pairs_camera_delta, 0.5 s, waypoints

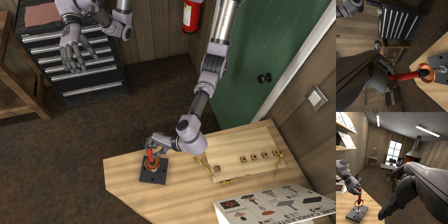R -288 -180 772, 38 79 48, -16 57 -81, 96, tips 15 -12 123, 26 105 124, 5 106 125, -16 106 122, -40 102 103. L -69 167 886, -60 70 40, 54 72 -44, 14, tips 15 -32 123, 22 -60 125, 5 -61 124, -12 -43 55, -28 -40 51. Base. Camera 1100, -1 -52 -85

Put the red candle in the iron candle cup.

R: position x=-1 y=-1 z=+0 rotation rx=+0.0 ry=+0.1 rz=-0.1 index index_x=+0 index_y=+0 index_z=+0 middle middle_x=+0 middle_y=+0 middle_z=+0 ring ring_x=+0 ring_y=+0 ring_z=+0 little little_x=+0 little_y=+0 little_z=+0 | L: position x=+0 y=+6 z=+10 rotation rx=-0.1 ry=+0.0 rz=+0.0 grip=-14 thumb thumb_x=+3 thumb_y=-26 thumb_z=-11 index index_x=-1 index_y=+15 index_z=-6 middle middle_x=+0 middle_y=+12 middle_z=-6 ring ring_x=+0 ring_y=+1 ring_z=+1 little little_x=+0 little_y=+1 little_z=+1 | base forward=+0 left=+0 turn_left=+0.0
